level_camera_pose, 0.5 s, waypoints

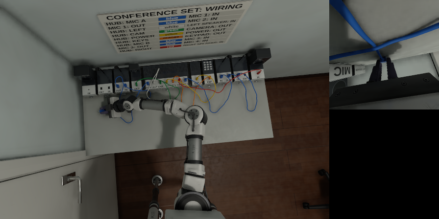R -360 1301 166, -81 57 -11, 14 0 -99, 15. Base. Camera 1319, 0 99 13, 100 0 0
R410825292419557489514500401015 B500500500

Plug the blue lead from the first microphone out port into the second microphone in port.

R410802295422562490545543422000
